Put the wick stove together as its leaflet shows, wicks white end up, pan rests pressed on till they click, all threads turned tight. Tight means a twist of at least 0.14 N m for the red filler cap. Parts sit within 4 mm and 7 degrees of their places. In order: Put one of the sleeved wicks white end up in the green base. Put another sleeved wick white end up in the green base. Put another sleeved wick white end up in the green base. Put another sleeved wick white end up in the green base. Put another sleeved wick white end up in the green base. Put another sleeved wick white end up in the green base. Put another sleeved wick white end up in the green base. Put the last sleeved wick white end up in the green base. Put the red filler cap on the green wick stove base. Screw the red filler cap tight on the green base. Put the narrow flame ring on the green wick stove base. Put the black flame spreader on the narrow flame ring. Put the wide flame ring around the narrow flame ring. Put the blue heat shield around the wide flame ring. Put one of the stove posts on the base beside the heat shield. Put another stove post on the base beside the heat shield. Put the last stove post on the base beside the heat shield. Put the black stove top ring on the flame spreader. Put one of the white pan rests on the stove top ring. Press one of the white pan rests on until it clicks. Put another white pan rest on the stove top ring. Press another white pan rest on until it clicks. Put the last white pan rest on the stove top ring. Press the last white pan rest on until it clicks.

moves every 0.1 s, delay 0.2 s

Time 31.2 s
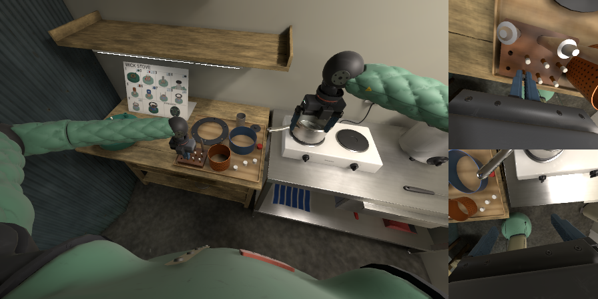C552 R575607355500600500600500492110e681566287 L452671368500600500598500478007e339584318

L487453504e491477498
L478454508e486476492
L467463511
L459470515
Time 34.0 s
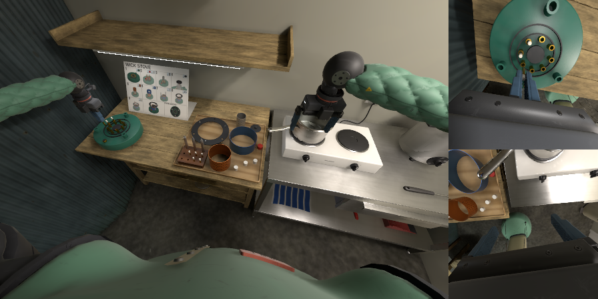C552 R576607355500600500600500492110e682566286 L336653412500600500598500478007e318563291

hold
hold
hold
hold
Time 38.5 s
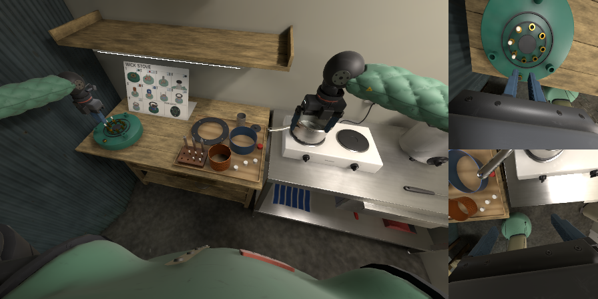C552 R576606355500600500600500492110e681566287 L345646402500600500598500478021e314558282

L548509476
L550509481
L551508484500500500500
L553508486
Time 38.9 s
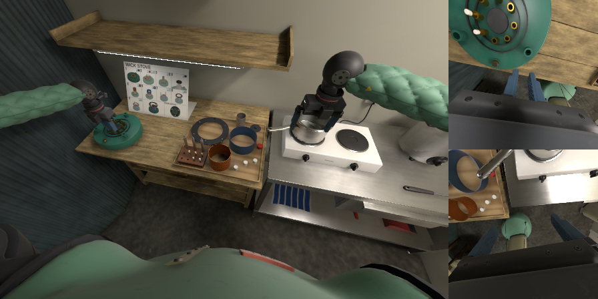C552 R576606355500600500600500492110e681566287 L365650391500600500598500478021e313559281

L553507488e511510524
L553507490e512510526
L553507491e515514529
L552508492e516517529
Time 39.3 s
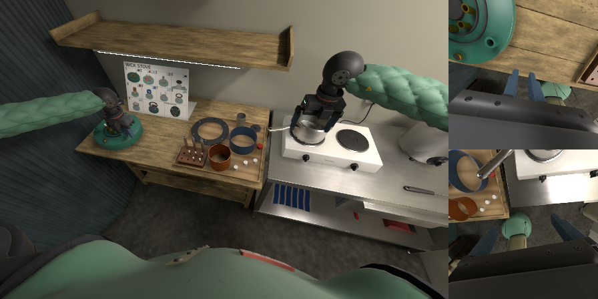C552 R576607355500600500600500492110e681566287 L390655386500600500598500478021e317563288

L552508492e518516531
L553508491e520516532
L552507491e521518531
L552507491e523518532
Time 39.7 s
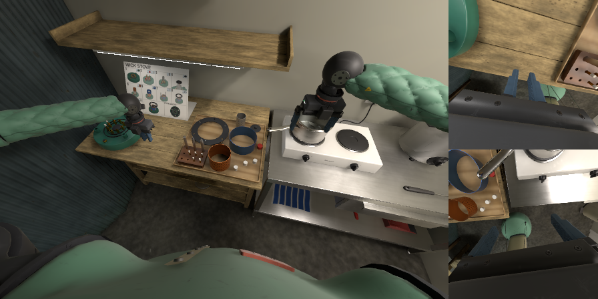C552 R576607355500600500600500492110e681566287 L412659383500600500598500478021e323569299

L552508491e525520532
L552508491e528520533
L552508491e529519533
L547507492e529518530
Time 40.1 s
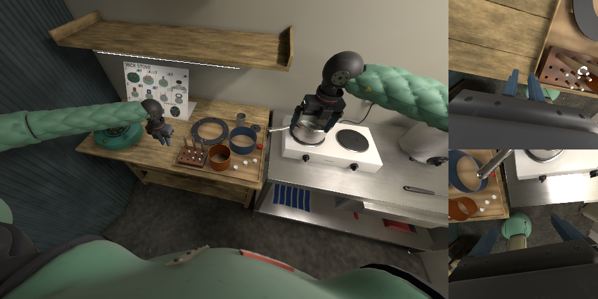C552 R576607355500600500600500492110e681566287 L434663379500600500598500478021e332576312

L541506493e527516526
L529504494
L518502496
L508500498
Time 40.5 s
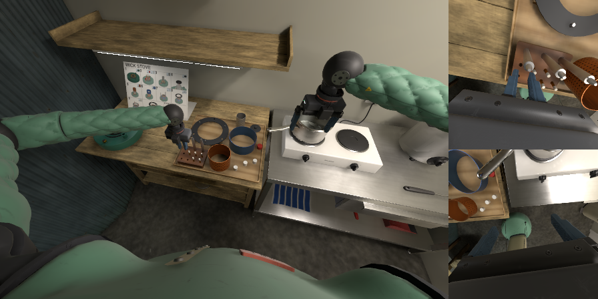C552 R575607355500600500600500492110e680566286 L451666377500600500598500478021e341582321

hold
hold
hold
hold
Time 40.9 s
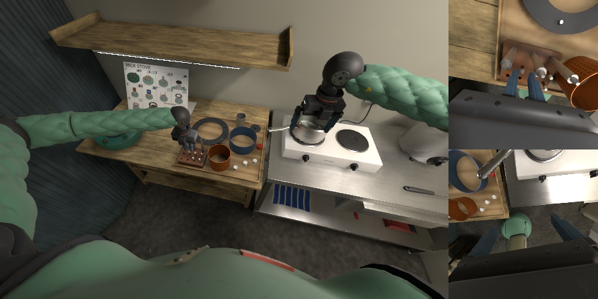C552 R575607355500600500600500492110e681566287 L454667376500600500598500478021e343583323

L499499499
L498499499
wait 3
L500505499
L500512499
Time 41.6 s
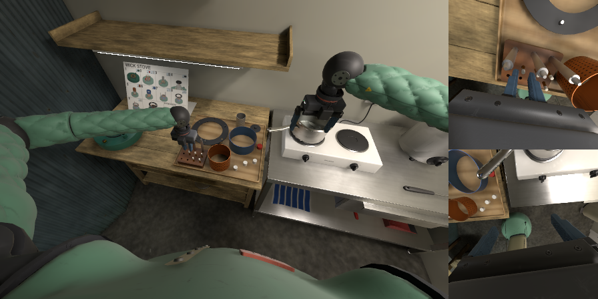C552 R575607355500600500600500492110e681566287 L453667376500600500598500478021e342583322

L500515498
L500514498
L500508499
hold
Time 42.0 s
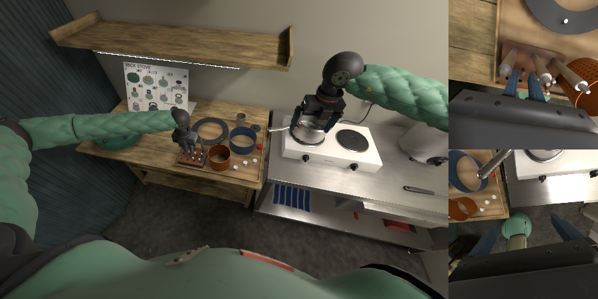C552 R575607355500600500600500492110e681566287 L453672376500600500598500478021e343586322

hold
L499499499500500500479
hold
hold
hold
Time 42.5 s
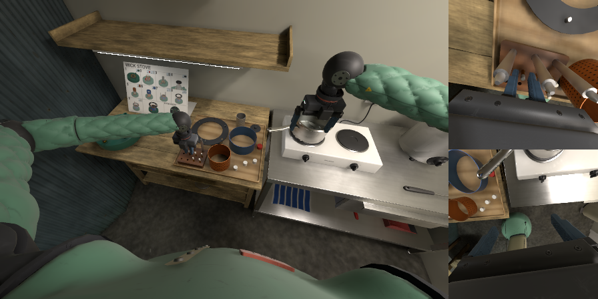C552 R575607355500600500600500492110e681566287 L453674376500600500598500478021e344586322

hold
hold
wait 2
L500492499
L500483499
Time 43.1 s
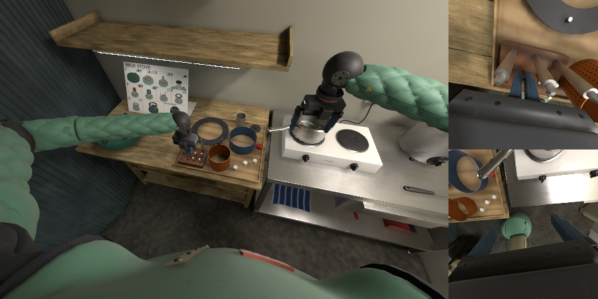C552 R575607355500600500600500492110e681566287 L453674376500600500598500478007e344586322

L498469500
L494458501e495482502
L486453505e490476499
L475453511
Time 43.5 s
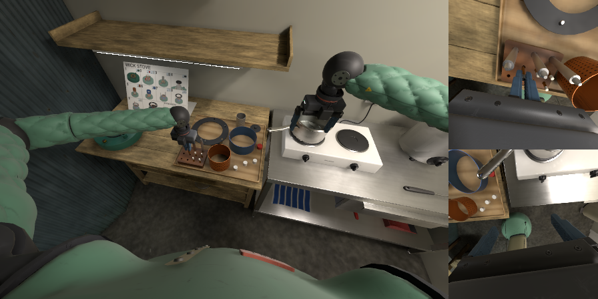C552 R575607355500600500600500492110e681566286 L452659377500600500598500478007e341581322

L465462516
L457471520
L451481523
L451487523e486486485
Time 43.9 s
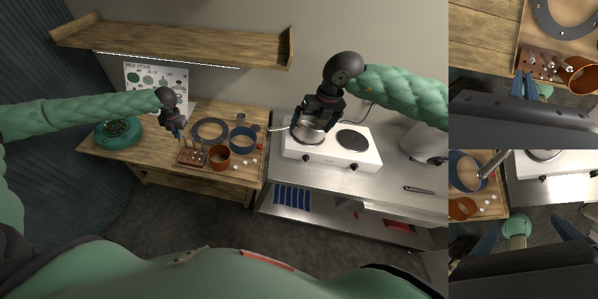C552 R575607355500600500600500492110e681566287 L438645384500600500598500478007e333571315

L449491524
L450493524
L449495523
L451494523
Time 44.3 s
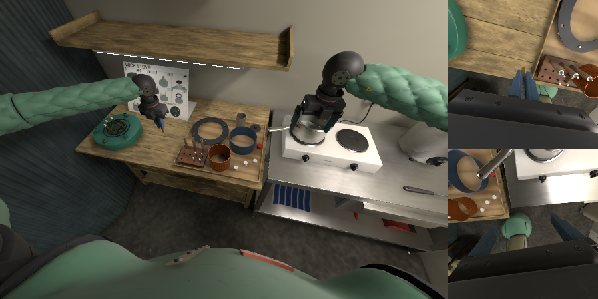C552 R576607355500600500600500492110e681566287 L414642395500600500598499478007e327566307

L450493523
L450493523e498494498
L450494523
L451493524
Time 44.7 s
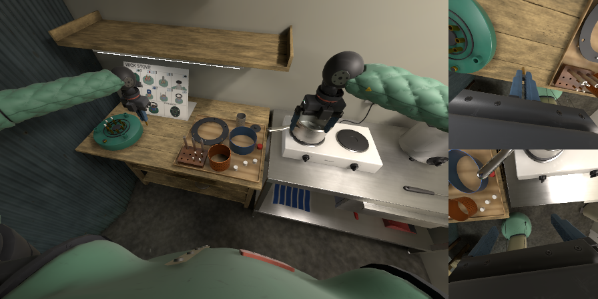C552 R576607355500600500600500492110e681566287 L392640406500600500598500478007e323563301

L452494523
L451494523
L451495523e504499507
L450498524e506500510
